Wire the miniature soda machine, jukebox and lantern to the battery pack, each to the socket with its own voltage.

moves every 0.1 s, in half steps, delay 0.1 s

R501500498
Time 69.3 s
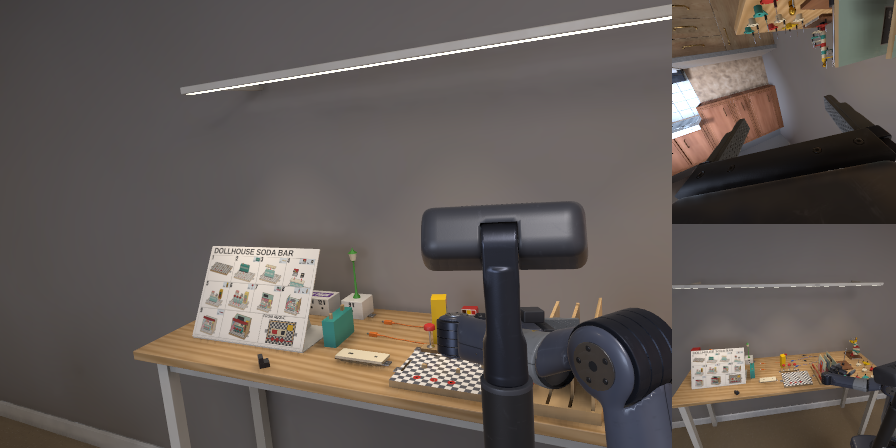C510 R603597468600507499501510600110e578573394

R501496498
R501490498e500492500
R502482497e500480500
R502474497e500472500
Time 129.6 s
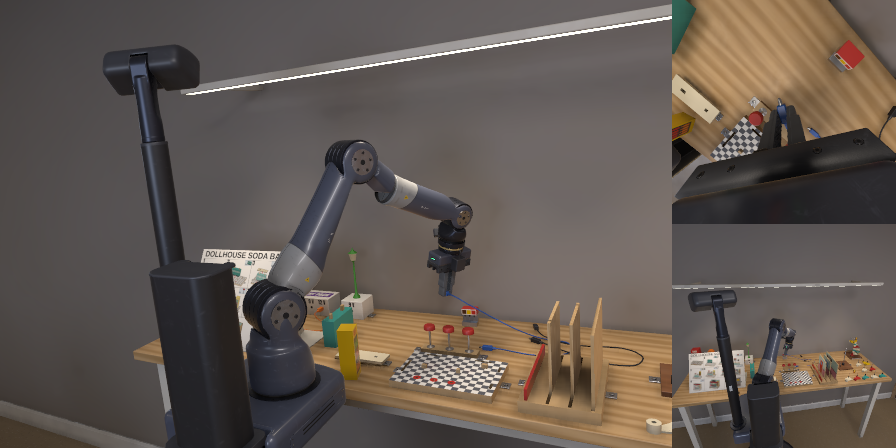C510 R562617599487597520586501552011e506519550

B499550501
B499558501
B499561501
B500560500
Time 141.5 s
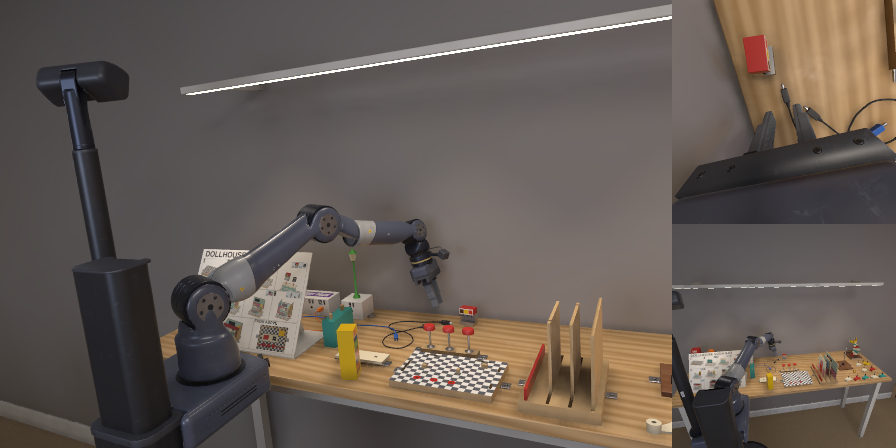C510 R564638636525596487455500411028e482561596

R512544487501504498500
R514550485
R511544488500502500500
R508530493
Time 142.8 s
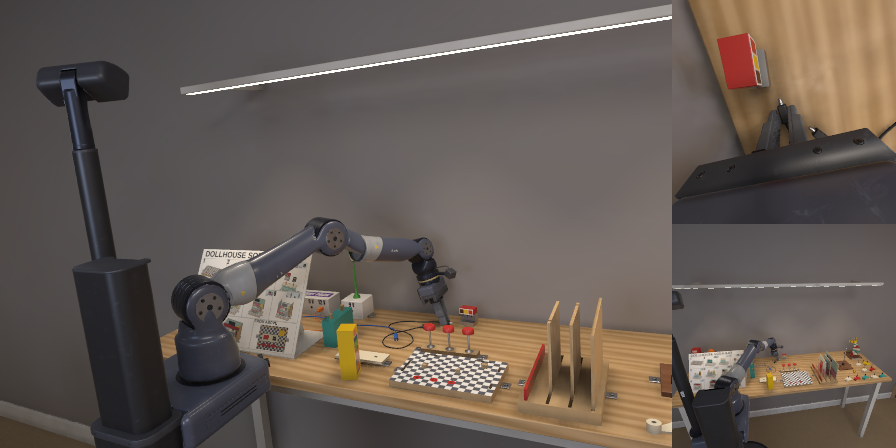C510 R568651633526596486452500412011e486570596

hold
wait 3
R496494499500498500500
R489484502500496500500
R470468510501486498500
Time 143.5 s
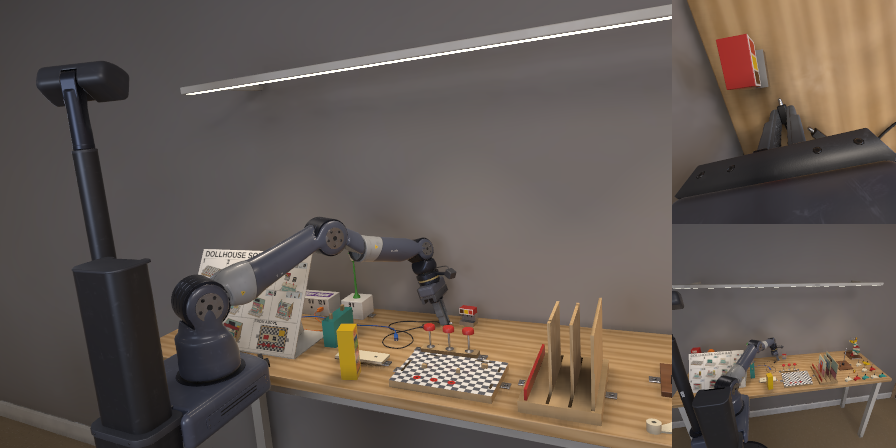C510 R568651632526596486453500412011e486569596

R447460518500476500500
R422458522500464500500
R400464521500456500500
R390472514500452500500
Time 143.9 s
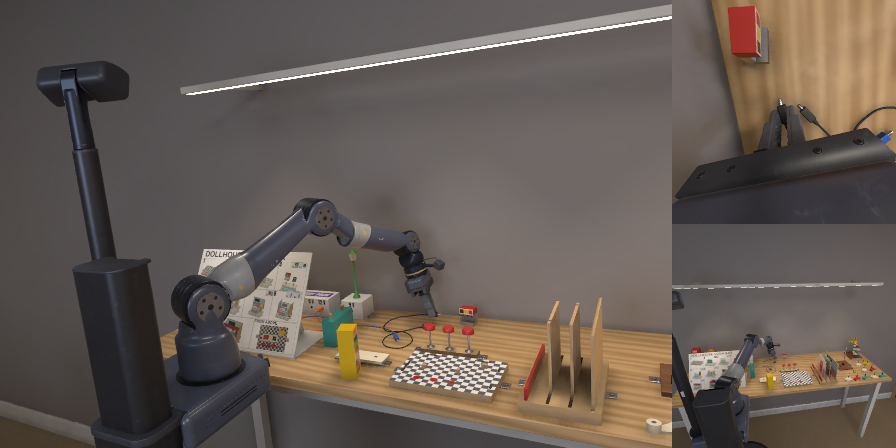C510 R557644636529595491469500405011e479553596

R386480510499450502500
R386482513499452502500
R385480517500452503500
R388476524500452503500
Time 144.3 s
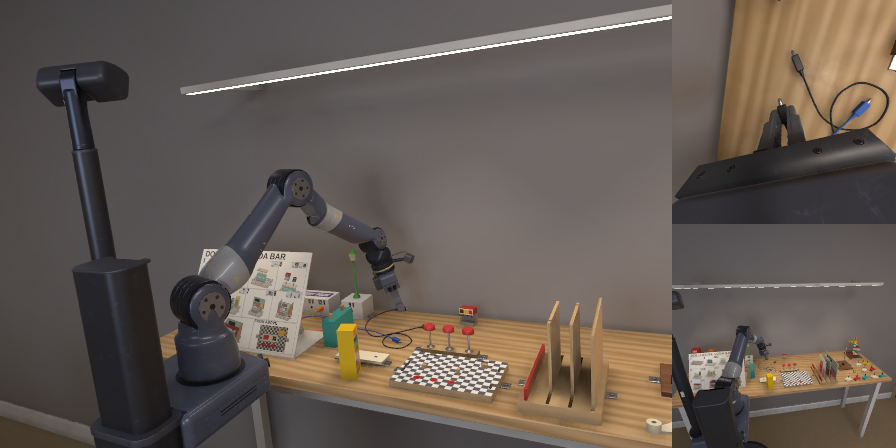C510 R534639639531595501505500400011e465533593

R389474532499452502500
R393478540499454502500
R394484546500454500500
R397494548502456501500
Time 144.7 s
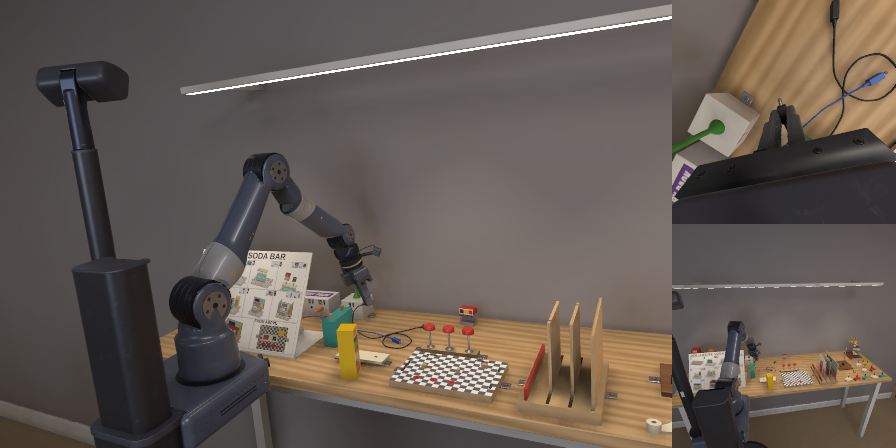C510 R509634646528595511540499408011e452523592

R395500551500456503500
R395510554499456502500
R399516552500456500500
R403522547502458501500
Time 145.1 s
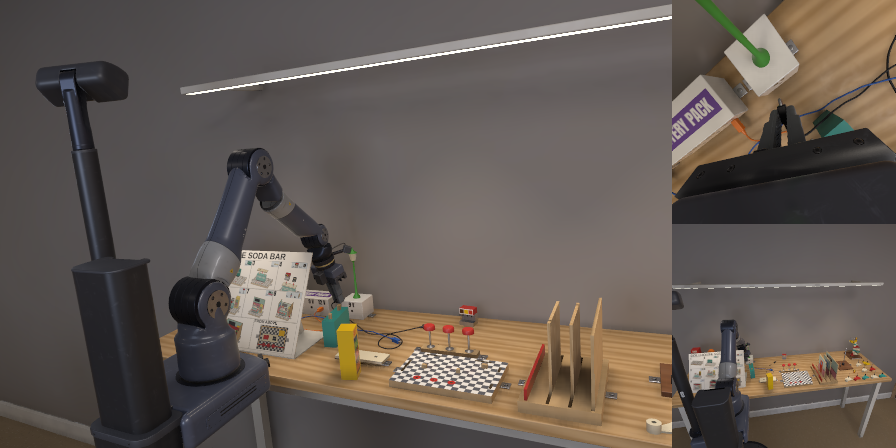C510 R487635657522595520568499427011e442520595

R412522542502462501500
R433520530500472500500
R458514516500482500500
R481506506500490503500
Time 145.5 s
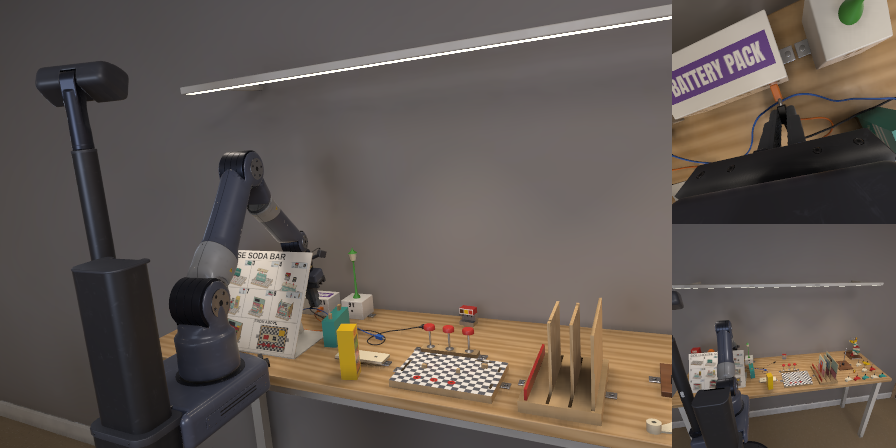C510 R468639667517595525585499448011e436521600

R494500501
hold
hold
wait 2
R502498497
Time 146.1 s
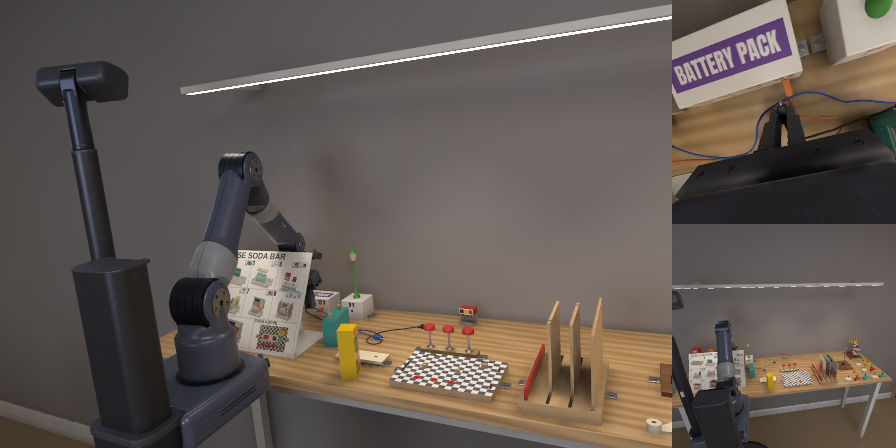C510 R466640668514596526588500452011e435521601

hold
hold
hold
R494502505
R486508515
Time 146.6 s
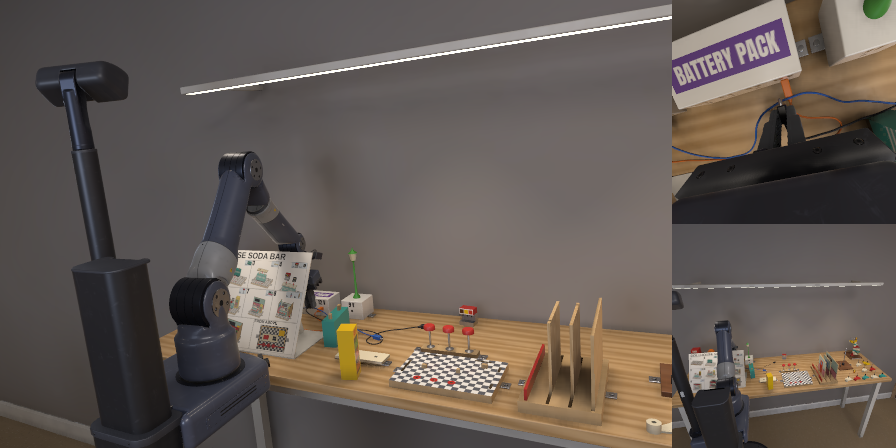C510 R466640668514596526587500452011e435521601

R481516526
R477520531
R485520524
R498516516
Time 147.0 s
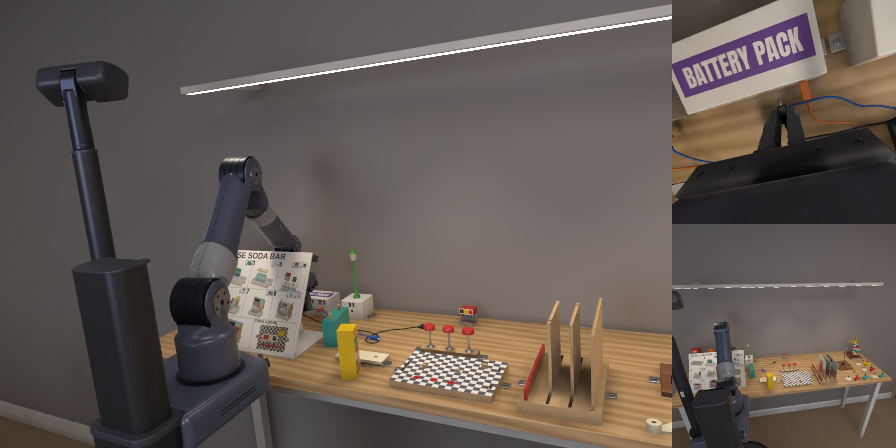C510 R461644674515596525587500452011e434525605

R506510515
R508504516
R513498517
R513496520
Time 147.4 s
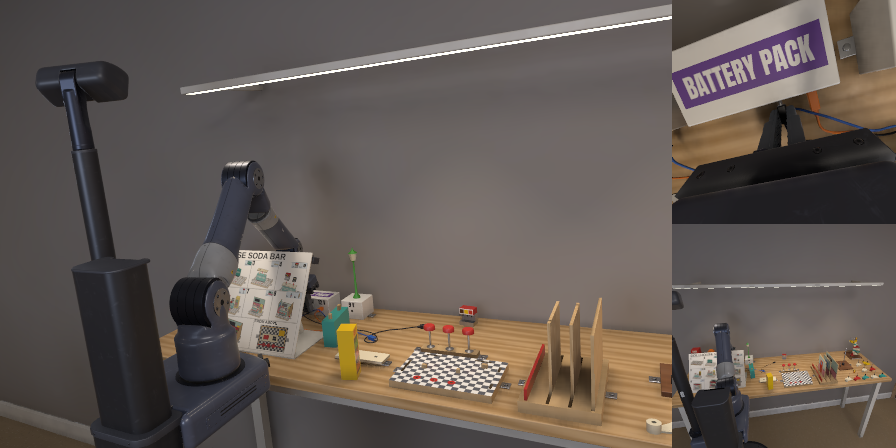C510 R462646677514596525587500451011e435528608

R515498524
R513500522
R515500521
hold
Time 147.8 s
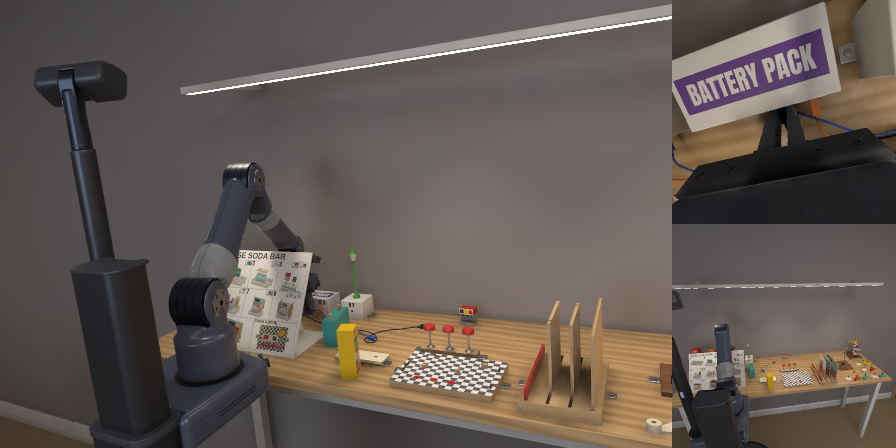C510 R463646678514596524587500452011e435529609

hold
R505500506
R503498500504500498517
R501498498
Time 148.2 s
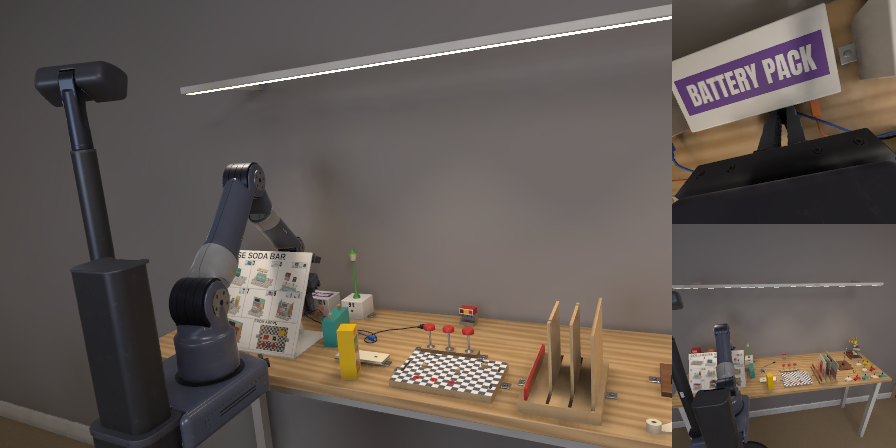C510 R463646678514596525588500452012e435529609

hold
hold
hold
R499490494501502498500
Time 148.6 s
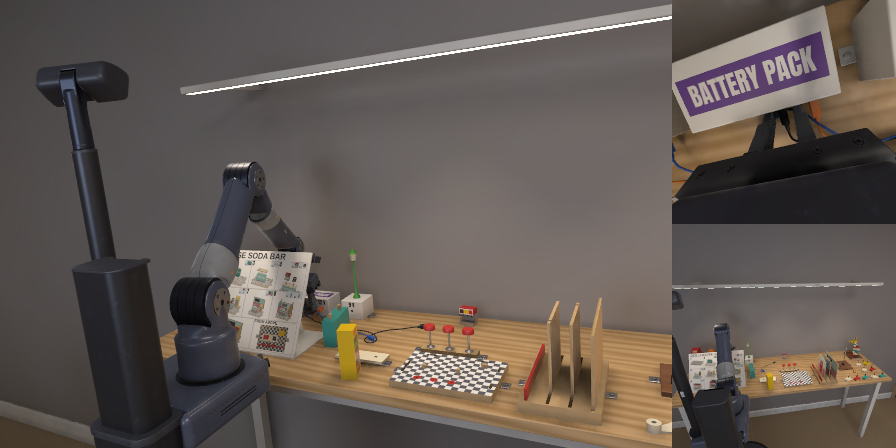C510 R464646679514596525588500452028e435529609

R499480492501504498500
R498464489500514500500
R500452483499526502500
R507448478500542503500
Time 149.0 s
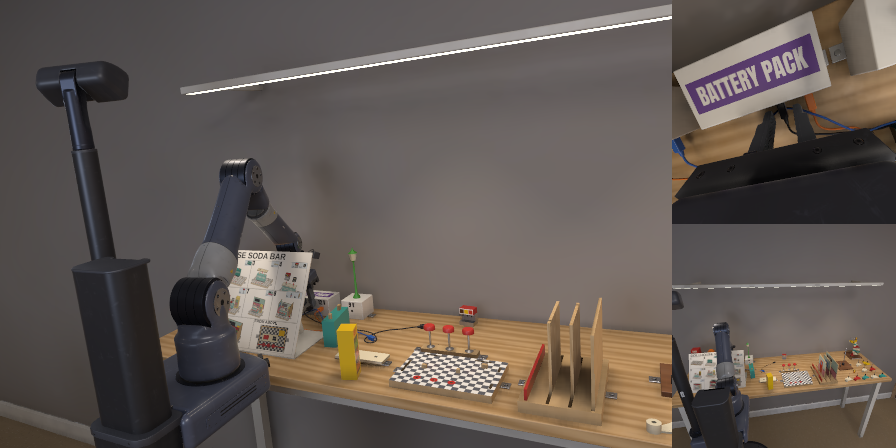C510 R463641677516596524584500445028e434526607

R516448472500556503500
R523452465500566503500
R529460461499566502500
R532466457499566502500
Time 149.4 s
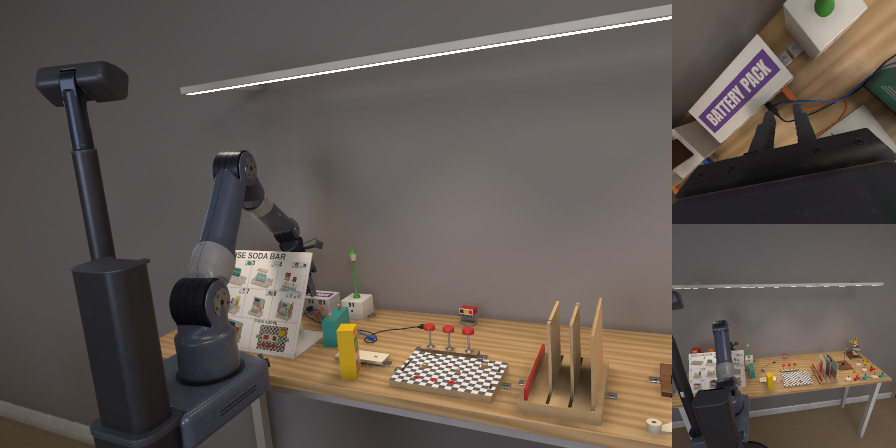C510 R467630671523596516553502415028e432520601

R536468452502568501500
R537476450500568503500
R537480450499568502500
R538482449499568502500
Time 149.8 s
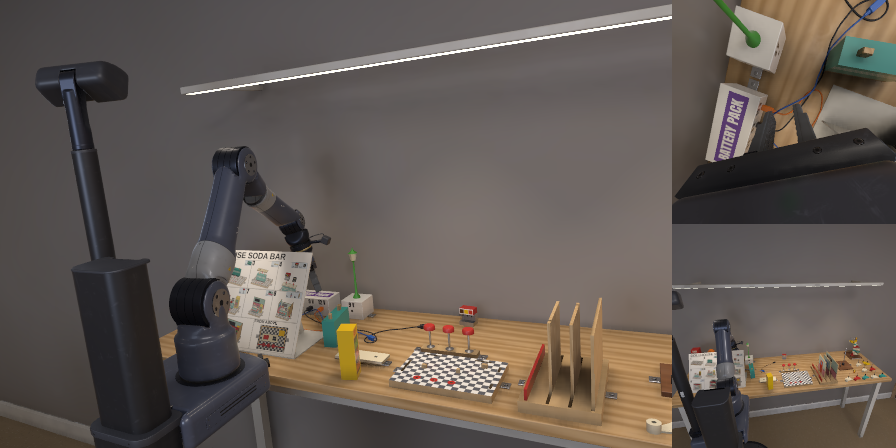C510 R475624661526597503505502400028e433518597

R537486450500566503500
R537488450500566503500
R538492449499568502500
R538494446499568502500
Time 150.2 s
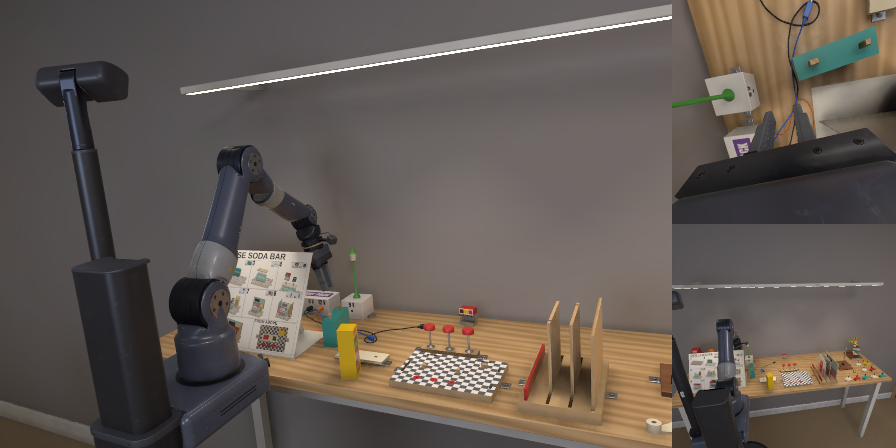C510 R483622650522597491456502410028e437517594

R542496444500564503500
R550500435500556503500
R558508426499544502500
R565518419500528500500
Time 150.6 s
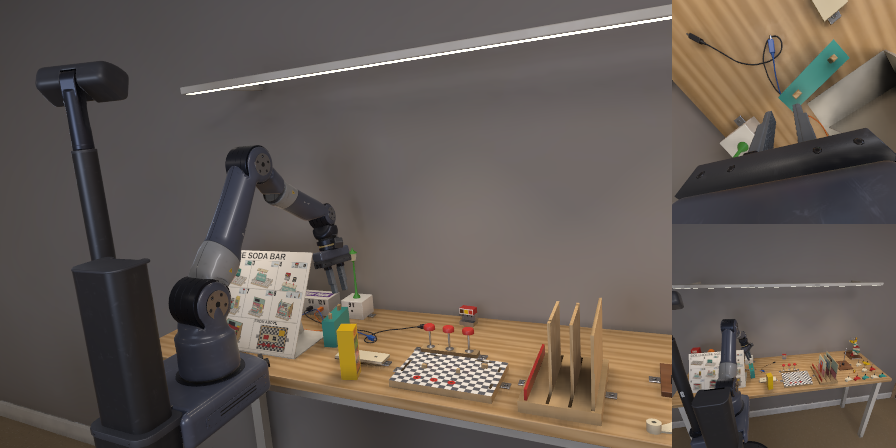C510 R493622637514597483421500438028e443518591

R568530418500512500500
R563544425
R554556438
R534552461
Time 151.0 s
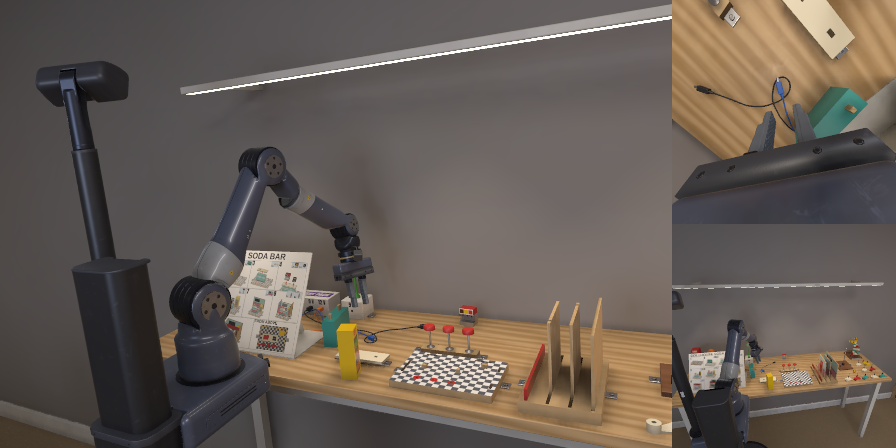C510 R507630621512597481416500446028e452519586

R518538479
R506518492
R500504497
hold
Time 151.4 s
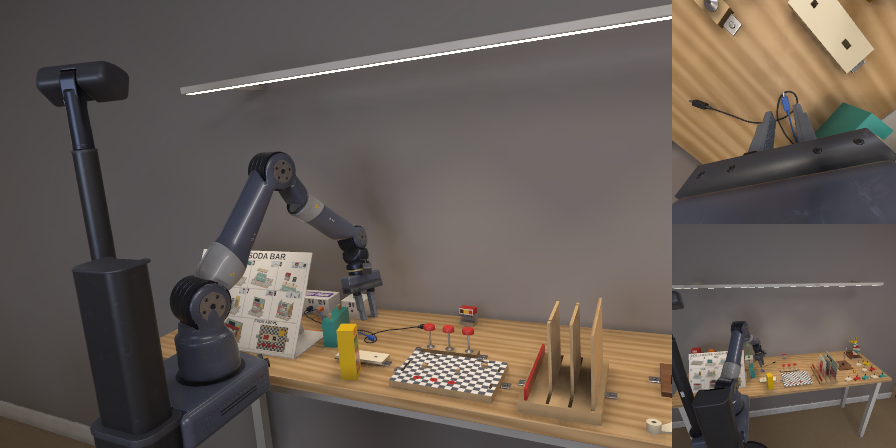C510 R511636617512597481416500445028e457523587

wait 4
R498500499
hold
hold
hold
R498510499
R498522499500502500496
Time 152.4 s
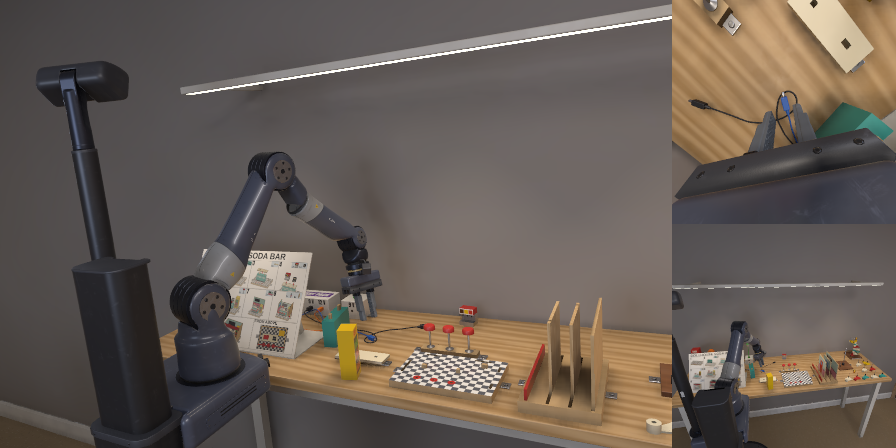C510 R511637617512597481416500445028e457523587

R498538499
R500548500
R500548497
R501536496
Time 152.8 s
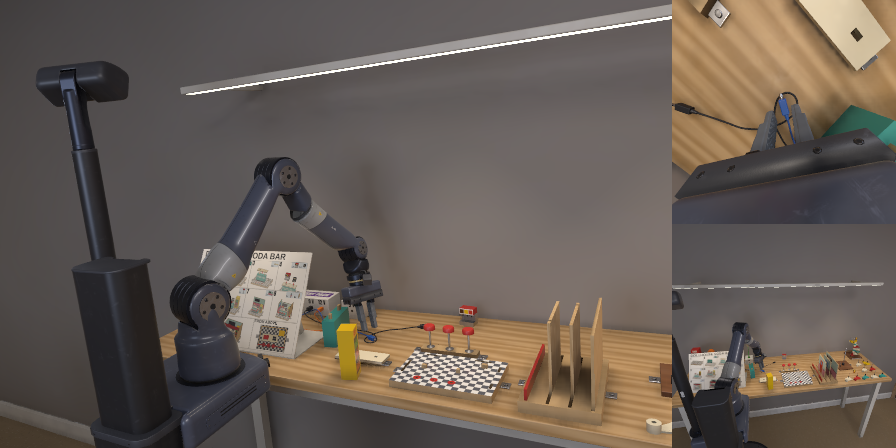C510 R511646617512597481416500446024e460527589

R502522494
R501512496
R500504497
hold
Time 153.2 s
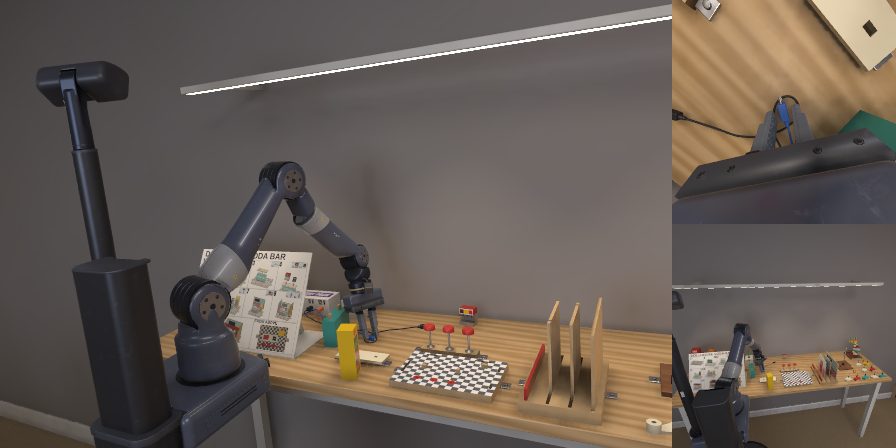C510 R511651617512597481416500446024e463530591

hold
R500498500500502500476
hold
hold
hold
